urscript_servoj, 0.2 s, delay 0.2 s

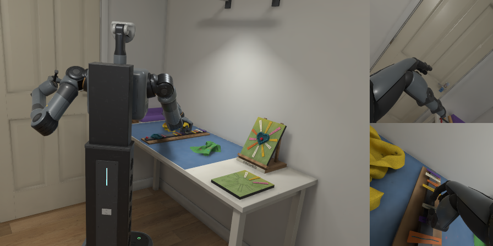R joints 28 16 -13 66 -16 -84 82, 643 -356 28, 0 -2 -100, 40 -92 2, 1, tips 17 33 107, 25 56 109, 6 44 67, -13 41 60. L joints -51 15 46 141 -95 22 -134, 365 422 381, 91 -40 -12, -41 -90 -11, 96, tips 17 13 122, 29 -106 123, 6 -107 125, -18 -107 121. Torso joints 682. Camera -1472 -352 683, 96 0 -27, 3 -100 8
servoj([0.4866, 0.2805, -0.2290, 1.1555, -0.2716, -1.4612, 1.4239]) # right
rq_move(253) # right
set_thumb([0.017, 0.033, 0.107]) # right
set_index([0.025, 0.056, 0.109]) # right
set_middle([0.006, 0.044, 0.067]) # right
set_ring([-0.013, 0.041, 0.060]) # right
servoj([-0.8846, 0.2660, 0.8079, 2.4584, -1.6516, 0.3834, -2.3337]) # left
rq_move(0) # left
set_thumb([0.017, 0.013, 0.122]) # left
set_index([0.029, -0.106, 0.123]) # left
set_middle([0.006, -0.107, 0.125]) # left
set_ring([-0.018, -0.107, 0.121]) # left
set_torso([0.682])

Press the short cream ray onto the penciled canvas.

servoj([0.4663, 0.2913, -0.1923, 1.3203, -0.2764, -1.5852, 1.3518]) # right
rq_move(255) # right
set_thumb([0.018, 0.039, 0.105]) # right
set_index([0.025, 0.050, 0.106]) # right
set_middle([0.006, 0.044, 0.064]) # right
set_ring([-0.013, 0.042, 0.058]) # right
servoj([-0.8854, 0.2647, 0.8078, 2.4585, -1.6477, 0.3832, -2.3379]) # left
